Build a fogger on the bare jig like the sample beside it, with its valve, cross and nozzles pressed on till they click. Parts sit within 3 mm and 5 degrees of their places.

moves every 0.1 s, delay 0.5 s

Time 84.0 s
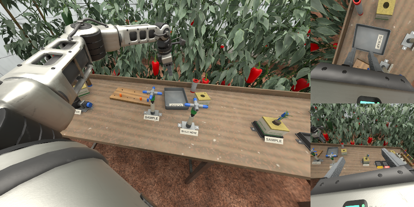C543 R602502250529529591592465482110e623543176 L522577392533593516500517402037e450524336 E532544

L467537485494501490500
L472534486494501491500
L479527489495502492500
L487518493497501495500
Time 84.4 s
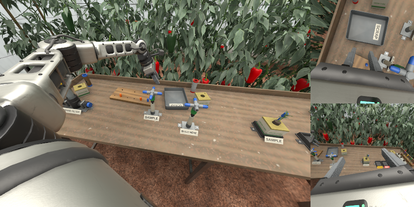C543 R602502250529529591592465482110e623543176 L503592386549587506499508400037e430532331 E532544

hold
hold
hold
hold
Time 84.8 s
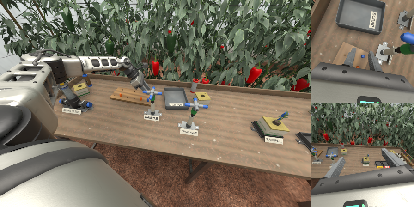C543 R602502250529529591592465482110e623543176 L492605381560580499498501400037e420539325 E532544

hold
hold
hold
L502511499500500500495
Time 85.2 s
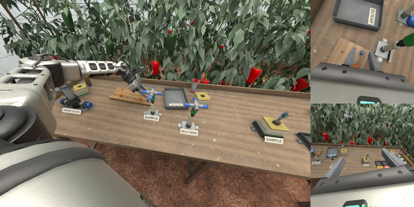C543 R602502250529529591592465482110e623543176 L491606381560580499498500400037e420540325 E532544

L505520498500500500491
L505523498
L504519499
L502515499
L501510499
hold
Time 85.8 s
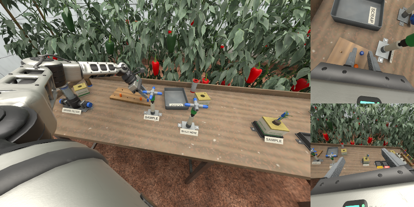C543 R602502250529529591592465482110e623543176 L492611380560580499498500400028e421541325 E532544

L500501500
L500500500500500500472
hold
L500500500
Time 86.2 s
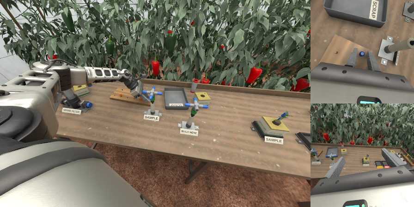C543 R602502250529529591592465482110e623543176 L493617380560580499498500400028e423544326 E532544

hold
L500498500
L501487500501501500500
L503475501502501501500
